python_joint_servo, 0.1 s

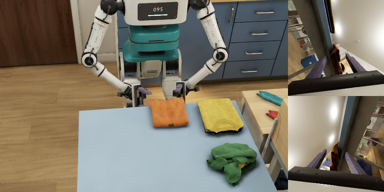R joints 17 28 -90 76 -111 -81 42, 416 -70 803, 84 34 43, 45 1 -89, 80. L joints 31 25 -114 74 -94 -97 40, 406 81 798, 83 -34 44, -47 0 88, 82. Torso joints 345. Base. Camera 1761 -285 2037, -74 10 -66, 12 99 2
right.servo_j([0.299, 0.482, -1.562, 1.322, -1.930, -1.420, 0.734])
right.gripper.move(0.080)
left.servo_j([0.536, 0.445, -1.998, 1.298, -1.649, -1.693, 0.699])
left.gripper.move(0.082)
torso.move(0.345)
base.move(0.000, 0.000, 0.000)

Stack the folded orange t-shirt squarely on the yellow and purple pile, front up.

right.servo_j([0.303, 0.440, -1.558, 1.304, -1.932, -1.410, 0.714])
left.servo_j([0.557, 0.448, -1.987, 1.312, -1.639, -1.667, 0.697])
